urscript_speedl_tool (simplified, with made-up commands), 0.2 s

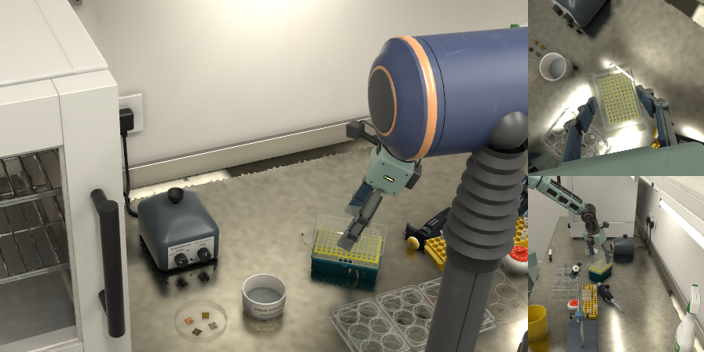R 206 975 1210, -33 94 8, 21 -1 98, 85. Camera 1068, 3 59 81, 100 -5 0

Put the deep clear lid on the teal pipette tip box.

speedl(in_tool([-0.027, 0.007, 0.080, 0.01, 0.00, -0.02]), a=5)
rq_move(102)
